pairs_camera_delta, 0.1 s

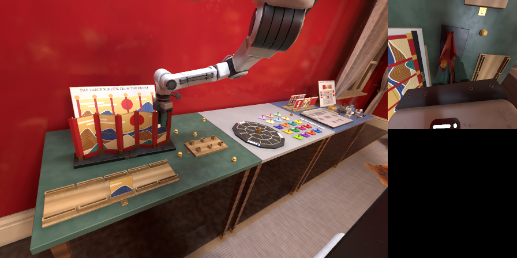R -163 -33 909, -12 87 48, 73 41 -55, 16. Base. Camera 570, 13 -87 -47

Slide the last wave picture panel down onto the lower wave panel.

position x=+3 y=-20 z=-11 | base forward=+0 left=+0 turn_left=+0.0
